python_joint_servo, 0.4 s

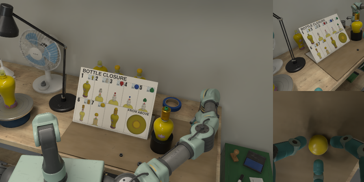R joints 100 53 -105 43 -115 108 -106, 553 -572 40, 0 0 -100, -49 -87 0, 44, tips 0 -30 147, 26 15 147, -26 15 147. L joints 25 58 58 126 -90 106 -100, 294 350 355, 65 -75 -8, -70 -64 32, 142, tips 0 82 147, 71 -41 147, -71 -41 147. Torso joints 318. Base. Camera -450 -228 1016, 81 1 -59, 5 -100 6
right.servo_j([1.743, 0.923, -1.836, 0.751, -2.014, 1.887, -1.849])
right.gripper.move(0.044)
right.move_thumb(0.000, -0.030, 0.147)
right.move_index(0.026, 0.015, 0.147)
right.move_middle(-0.026, 0.015, 0.147)
left.servo_j([0.429, 1.019, 1.019, 2.208, -1.578, 1.848, -1.744])
left.gripper.move(0.142)
left.move_thumb(0.000, 0.082, 0.147)
left.move_index(0.071, -0.041, 0.147)
left.move_middle(-0.071, -0.041, 0.147)
torso.move(0.318)
base.move(0.000, 0.000, 0.000)

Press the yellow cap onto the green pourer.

right.servo_j([1.728, 0.926, -1.829, 0.755, -2.009, 1.871, -1.839])
right.gripper.move(0.026)
right.move_thumb(0.000, -0.020, 0.147)
right.move_index(0.018, 0.010, 0.147)
right.move_middle(-0.018, 0.010, 0.147)
